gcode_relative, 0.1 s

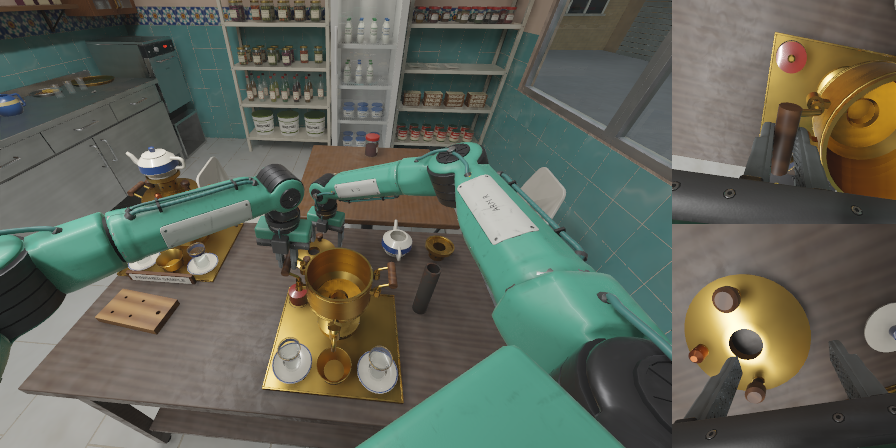R 725 -315 805, 1 0 -100, -71 -70 -1, 84. L 558 -137 956, 3 3 -100, -54 -84 -4, 19. Base. Head -27 40. Camera 132 -41 1434, 68 -35 -65, -46 -89 0

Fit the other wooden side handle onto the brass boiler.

T2 G91 G1 X-0.1 Y0.1 Z-2.8 A0.0 B0.0 C0.0 S7.6
